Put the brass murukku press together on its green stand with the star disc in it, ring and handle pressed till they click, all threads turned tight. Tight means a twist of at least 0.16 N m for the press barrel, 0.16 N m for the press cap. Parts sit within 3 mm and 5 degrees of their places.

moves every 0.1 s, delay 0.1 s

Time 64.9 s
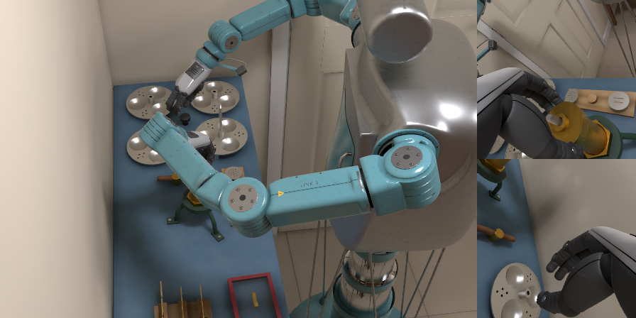C546 R460808595466594505438482423028t515525624i524568625m506568625e551755646 L474801532500600500446500416057t516492625i524420625m506420625e503751459

L496500533500495500500t500497500i500497500m500497500e500491527
L506500531500494500500t502495500i500495500m500495500e499491517
L516500525501493500500t504494501e498496504
L524500515501493500500t506494501
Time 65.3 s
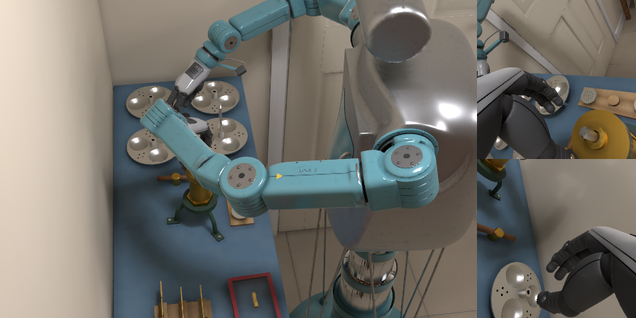C546 R460808595466594505438482423028t515525624i524568625m506568625e551755646 L473801543500600500452500412065t511497624i524417625m506417625e503749469

L527500503500493500500t508496501
L525501490500493500500t510500501
L520502480500493500500t509504500
L509502473500492499500t506507500
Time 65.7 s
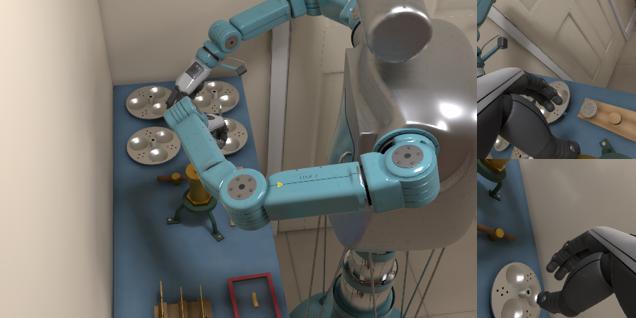C546 R460808595466594505438482423028t515525624i524568625m506568625e551755646 L484801545499600500461500408056t516486625i524414625m506414625e502749462

L497501472500493499500t502508500
L485501476500493500500t499508500
L476501482500493500500t496507499
L469500493500493500500t494506499
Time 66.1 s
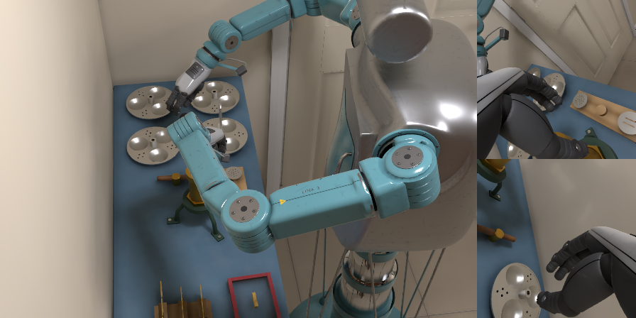C546 R460808595466594505438482423028t515525624i524568625m506568625e551755646 L482801535500600500471500404063t524492625i524414625m506414625e503750449

L467500504501494500500t492503499
L473500517501494500500t491499500
L481499526500494501500t491495500
L494499531500494501500t494493500
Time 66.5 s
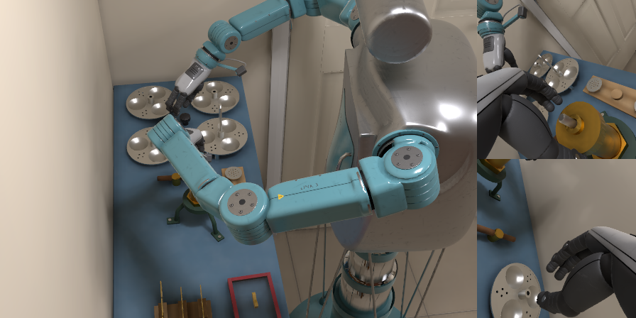C546 R460808595466594505438482423028t515525624i524568625m506568625e551755646 L470801537501600500480500402071t515501624i524414625m506414625e503750454

L506500530500493501500t499492500
L516500522500493500500t503492501
L524500513501493500500t506493501
L527500501501493500500t509497501
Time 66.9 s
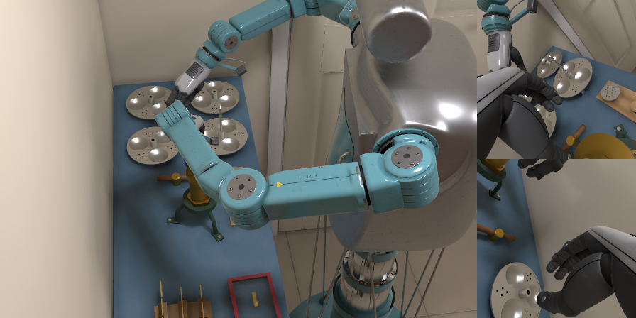C546 R460808595466594505438482423028t515525624i524568625m506568625e551755646 L473801547500600500488500401061t507491623i524414625m506414625e503750462

L526501489500493500500t510502501
L517501478500493500500t508506501
L507501472500493500500t505508500e503497467
L494501471500493500500t501509500e503496472
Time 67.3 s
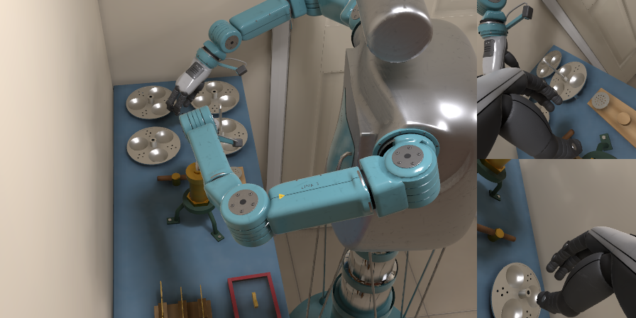C546 R460808595466594505438482423028t515525624i524568625m506568625e551755646 L482801543500600500497500400057t519486625i524414625m506414625e503750453

L483501475500493500500t498509500
L473501483500494500500t495508500
L467501493500494500500t492504500
L468500506500494500500t491499500
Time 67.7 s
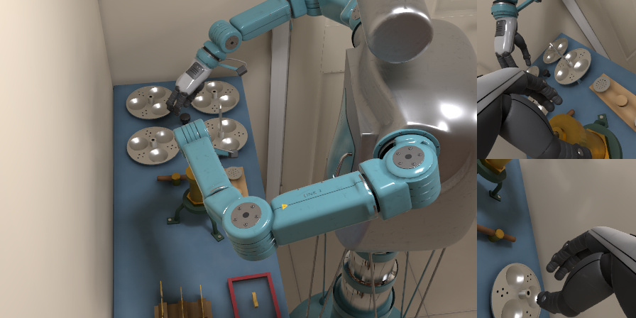C546 R460808595466594505438482423028t515525624i524568625m506568625e551755646 L475802534500600500507500400071t522500624i524414625m506414625e504749444

L473500517500494500500t492494500
L484499525501494501500t495492500
L496499529501493501500t499490500
L508499527501493500500t503491501
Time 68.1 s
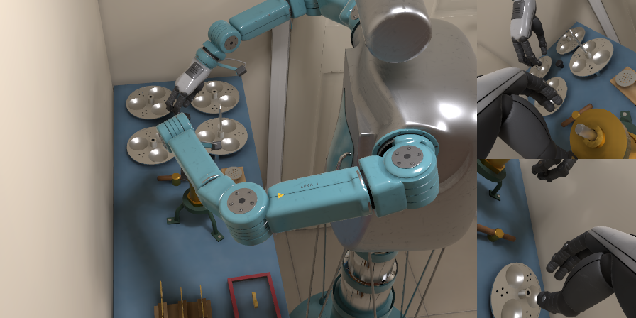C546 R460808595466594505438482423028t515525624i524568625m506568625e551755646 L465802540500600500516500401069t509499623i524414625m506414625e503749453

L518500522500493500500t506492501e498495508
L526500511500493500500t509496501
L529500499500493500500t510501501
L524501486501493500500t509505501
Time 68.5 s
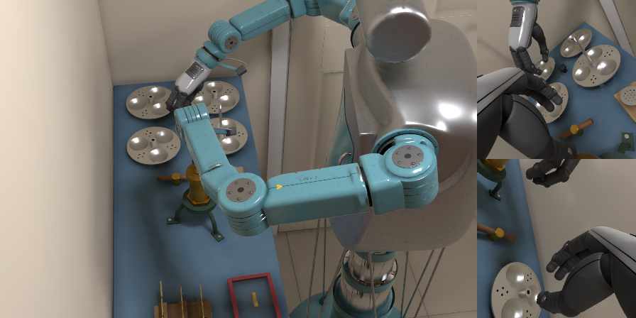C546 R460808595466594505438482423028t515525624i524568625m506568625e551755646 L473802548500600500525500403055t511484624i524414625m506414625e502748457

L517502477500493500500t507509500
L504501471500493500500t503510500
L494500470500493500500t499510500
L489500472500495500500t496508500
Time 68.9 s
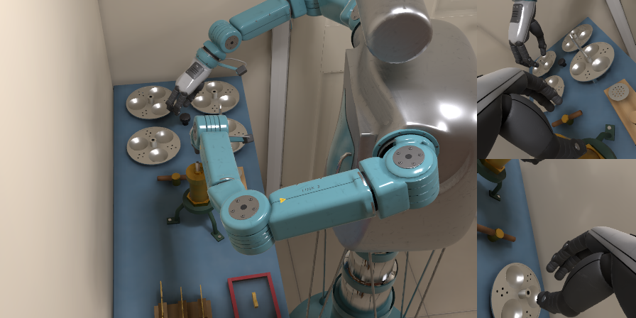C546 R460808595466594505438482423028t515525624i524568625m506568625e551755646 L478802540500600500533500406059t522488624i524414625m506414625e503748447

L488500475500496500500t492508500
L493500485t492503499e502495489
L498500495t496499500e501496495
Lt498496500
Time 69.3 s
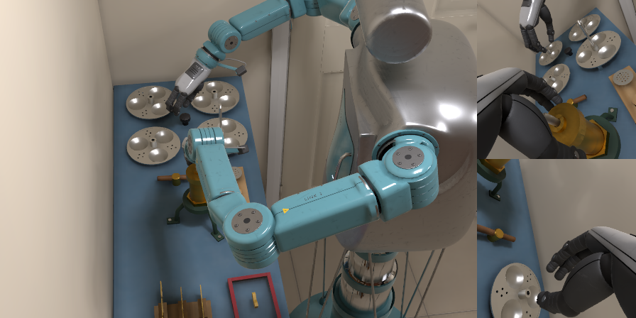C546 R460808595466594505438482423028t515525624i524568625m506568625e551755646 L474802530500600501539501408068t516497624i524414625m506414625e504747439

hold
Lt500497500
Lt500495500i500505500m500505500
Lt500495500
L500500500500501500500t500495500i500505500m500505500
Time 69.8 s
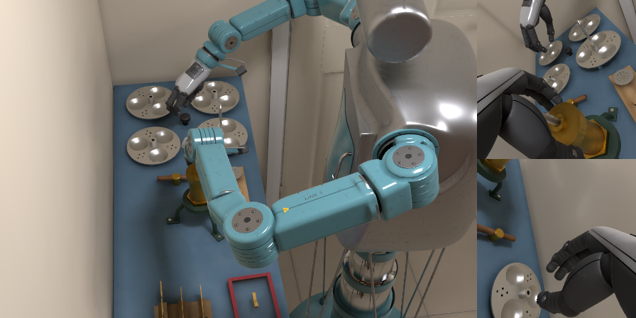C546 R460808595466594505438482423028t515525624i524568625m506568625e551755646 L474802530500600501539501408064t515493624i524414625m506414625e505747439

L500500500500503500500t500495500i500505500m500505500
L500500500500508500500t500501500i500505500m500505500
L500500500500515500500t500497500i500501500m500501500
L500500500500525500500t500488499i499505499m500505499
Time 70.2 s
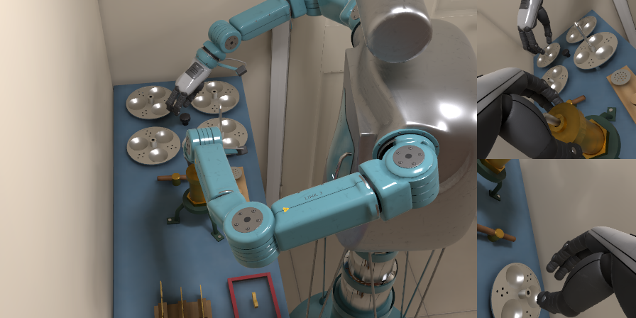C546 R460808595466594505438482423028t515525624i524568625m506568625e551755646 L474802530500600501533501406055t516490624i524420626m506420626e504747439

L501500500499535500500t500478497i499508499m500508498
L500500500500542500500t499476496i499511498m500510497
L500500500500548500500t497476496i500513498m500512497
L500500500500550500500
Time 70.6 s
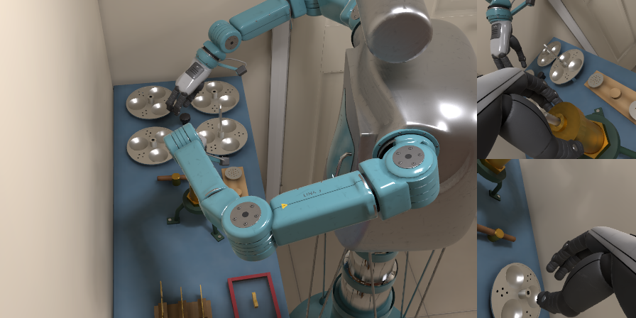C546 R460808595466594505438482423028t515525624i524568625m506568625e551755646 L474802530500600500489500401052t519487624i523420625m506420625e503748445

L501499500500543500500t493477496
L502499500500532500500
L500499500500518501500t488477496
hold
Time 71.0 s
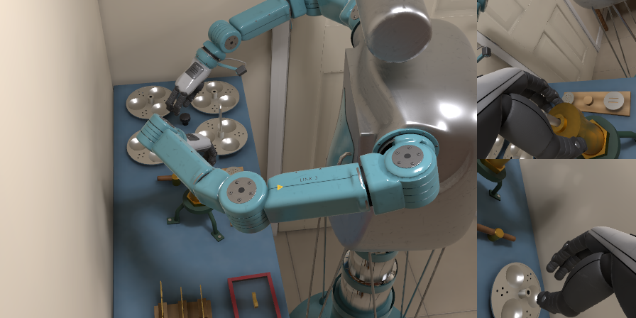C546 R460808595466594505438482423028t515525624i524568625m506568625e551755646 L475802530501600501436501423050t524487624i524422625m504422625e502749461

Lt483477496m502510498
hold
Lt481477495m503511498
R500503496500498500500t500494500i500506500m500507500 Lt493489499i500506500m501506499
R500507488501495500500 Lt501500500i500501500m500501500
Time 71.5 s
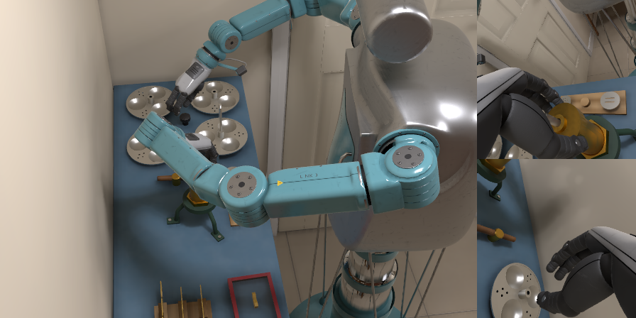C546 R460808595466594505438482423028t515525624i524568625m506568625e551755646 L475802530501600500433501426050t525486625i524422625m504421625e502748463

R499512477502489499500 Lt501501500i500499500m499500500
R499517467504481499500 Lt500501500i500498500m499499500
R500521461506474499500 L499494500t498502500i500497500m500498500
R501520460507469499500 L499484499t498502500i500497500m500497500
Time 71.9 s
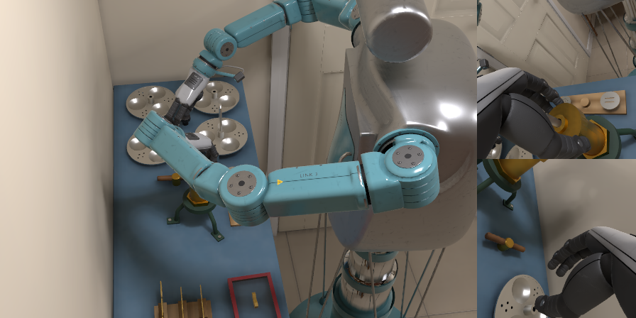C546 R460813586467594503451485414040t515520624i524574625m506575625e546759642 L475802531500600500432500427053t527489624i524420625m504420625e502748463

R500520461507468497500 L499473494501496502500t494508500i500491500m501492500e497486480
R499520461506471493500 L500463484503487506500t492507500i500493500
R499517465505478491500 L502469471505477509500t492505500m502494500
R500511473503486493500 L503487459508470511500t494501500
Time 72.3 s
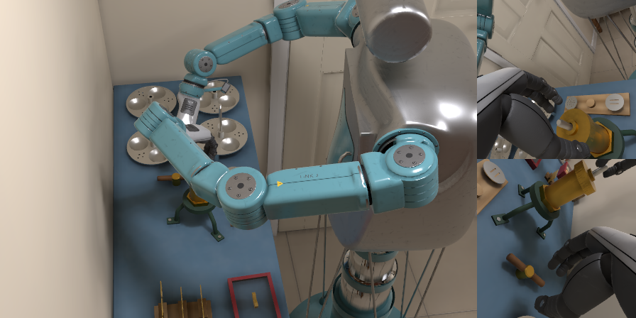C546 R460822570472596497492495400040t515519624i524574625m506575625e533765630 L474791528496600502438499422066t522495625i524412625m505414626e501743454

R501507483502493497500 L503504452509466510500
R501504493501497499500 L504514449509463507500t498499500e539507423
L503519448509460505500
R499500500 L503521448508460503500
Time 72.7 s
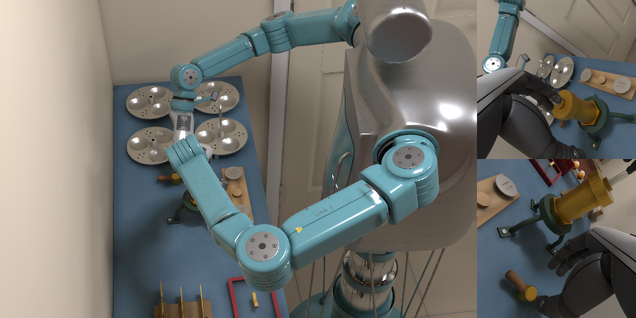C546 R460825561479598497506498400040t515519624i524574625m506575625e526767621 L474790509479598507481503402069t516496625i524411625m506411625e512745421

L503521448507462501500t499500500
L502521448506465501500
R500500501 L501521449506470502500
L500521450505477503500
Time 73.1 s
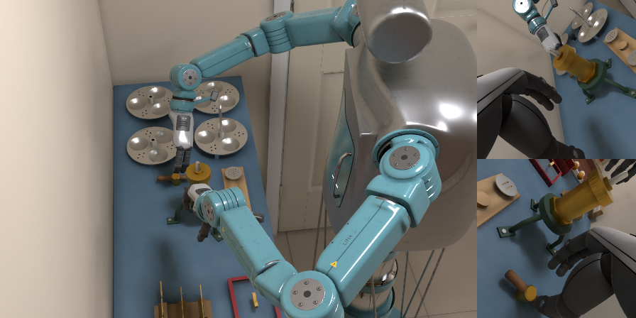C546 R460825561479598497506498400040t515519624i524574625m506575625e526767621 L474799487473596504535514407069t515495625i524411625m506411625e531748400

L500519454504483502500
L500514464503488502500
L500510476501493501500
L500505489500497501500
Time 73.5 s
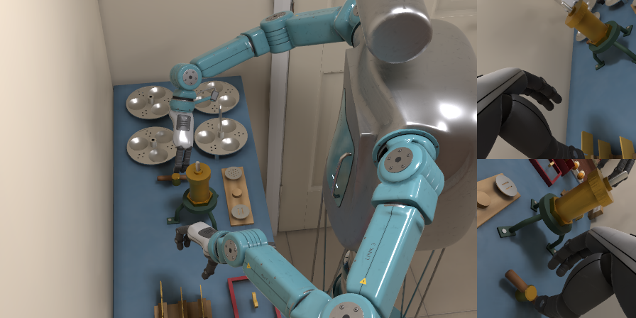C546 R460825561479598497506498400040t515519624i524574625m506575625e526767621 L474807468469595503558521421069t515495625i524411625m506411625e546749392

hold
hold
R496507500500500495500
R493513499501500490500
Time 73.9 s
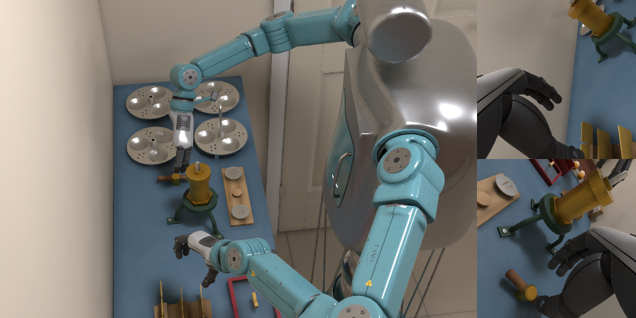C546 R460825561479598497506498400040t515519624i524574625m506575625e526767621 L474808465468595502560522423069t515495625i524411625m506411625e548749391

R490518498502501487500
R490520498503501486500
R494520498502500490500
R497520499501500495500
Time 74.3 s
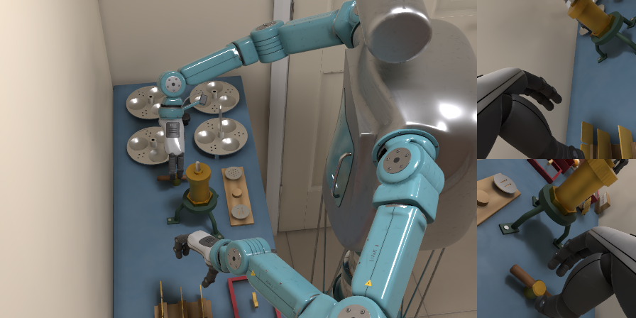C546 R457832561496600499505499400040t515519624i524574625m506575625e518768609 L474808465468595502560522423069t515495625i524411625m506411625e548749391

R499519501
R500515500
R500509500
hold
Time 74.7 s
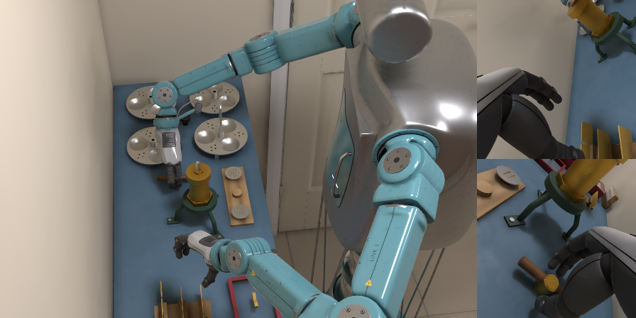C546 R456840561500600499505499400040t515519624i524574625m506575625e516769602 L474808465468595502560522423069t515495625i524411625m506411625e548749391

hold
hold
Rt500505500i500495500m500495500
hold
Rt500505500i500495500m500495500
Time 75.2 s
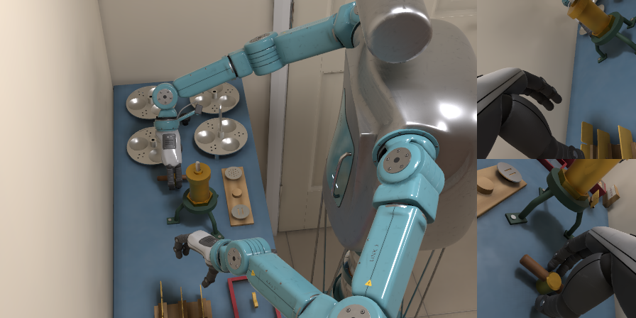C546 R456841561500600500505500400036t515521624i524572625m506573625e516769601 L474808465468595502560522423069t515495625i524411625m506411625e548749391

Rt500504500i500495500m500495500
Rt500503500i500495500m500495500
Rt500503500i500495500m500495500
Rt500504500i500495500m500495500
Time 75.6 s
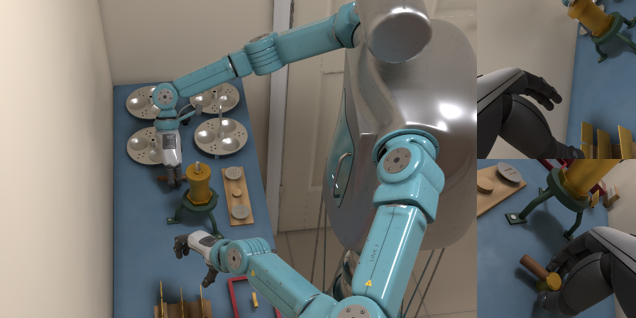C546 R456841561500600500505500400025t515526624i524566625m506566625e516769601 L474808465468595502560522423069t515495625i524411625m506411625e548749391

Rt500504500i500495500m500495500
Rt500504500i500495500m500495500
Rt500499500i500500499m500495500
Rt500506499i499497499m500498499
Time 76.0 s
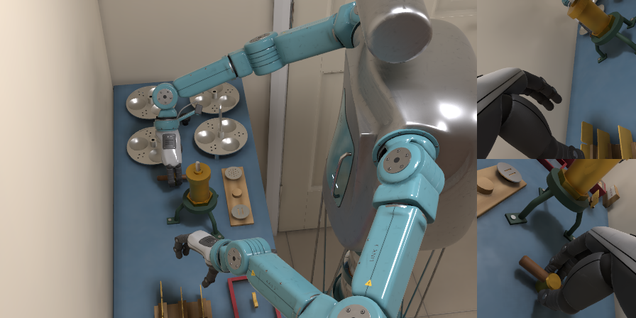C546 R456841561500600500505500400019t515528625i524562626m506561626e516769601 L474808465468595502560522423069t515495625i524411625m506411625e548749391

Rt502519494i498491497m500493496
Rt502525492i498488497m500491495
Rt502523492
R500495500i498488496m499490496
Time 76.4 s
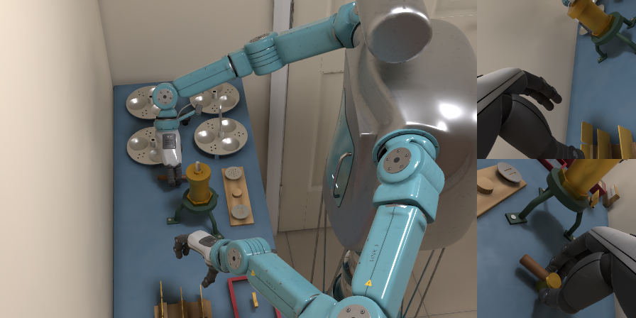C546 R456841561500600500505500400016t515530624i524561626m506560625e516769601 L474808465468595502560522423069t515495625i524411625m506411625e548749391

R500487500
R500474500e500489517
R500462500
R500452500t502525491i498486495m500489495
